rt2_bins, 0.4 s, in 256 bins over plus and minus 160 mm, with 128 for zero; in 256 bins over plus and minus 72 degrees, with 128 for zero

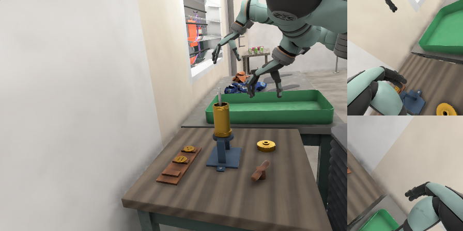R 539 -279 294, 0 0 -100, 100 0 0, 81, tips 13 -10 103, 18 89 104, 3 90 105. L 406 -51 196, 1 0 -100, -94 35 -1, 70, tips 13 2 105, 18 -81 105, 3 -81 106. Camera 459 694 391, 32 -89 -31, -95 -29 -14

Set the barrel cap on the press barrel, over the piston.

0 128 128 128 128 128 128 0 128 128 128 128 128 128 128 128 128 127 128 58 128 128 129 34 128 128 128 128 128 128 128 128 128
